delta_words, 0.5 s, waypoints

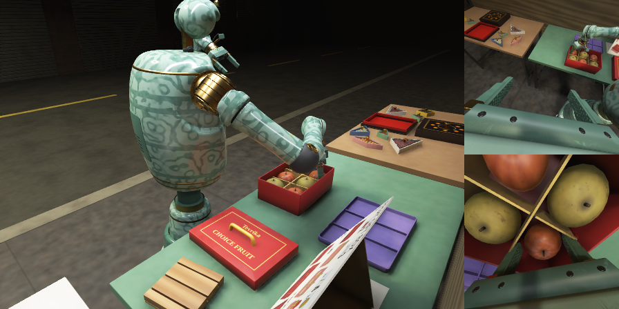R 339 578 1060, 17 98 0, -5 1 100, 79. L -9 219 1539, 71 63 -32, -50 13 -85, 110. Base. Camera 637, -1 41 91, 100 1 0

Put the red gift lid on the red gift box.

R left 2 up 111 away 1 tipaway 0 close 6 L right 0 B500500500
